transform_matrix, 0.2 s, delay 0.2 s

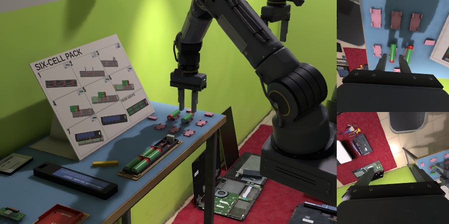R 393 -211 245, 0 0 -100, 0 100 0, 110. L 519 80 48, 0 0 -100, 96 27 0, 34. Base. Camera -486 1208 637, 65 -67 -37, -72 -70 0
right matrix: -1.000 0.000 -0.002 0.393 0.000 1.000 0.001 -0.211 0.002 0.001 -1.000 0.245; gripper: 0.110
left matrix: -0.269 0.963 0.001 0.519 0.963 0.269 0.000 0.080 -0.001 0.001 -1.000 0.048; gripper: 0.034
base: 0.000 0.000 0.000

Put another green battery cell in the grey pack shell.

right matrix: -1.000 0.000 -0.001 0.393 0.000 1.000 0.001 -0.211 0.001 0.001 -1.000 0.245
left matrix: -0.269 0.963 0.003 0.519 0.963 0.269 -0.001 0.080 -0.001 0.003 -1.000 0.046
